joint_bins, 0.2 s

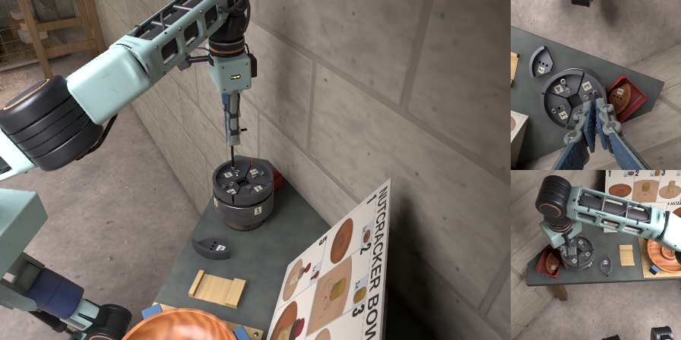R joints 11 63 94 77 -64 99 -138, 499 286 191, 0 0 -100, -47 88 0, 4. Torso joints 242. Base. Camera 670 -415 674, -14 77 -62, 99 16 -1

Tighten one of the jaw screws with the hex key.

128 122 119 127 137 122 210 0 129 128 128 128
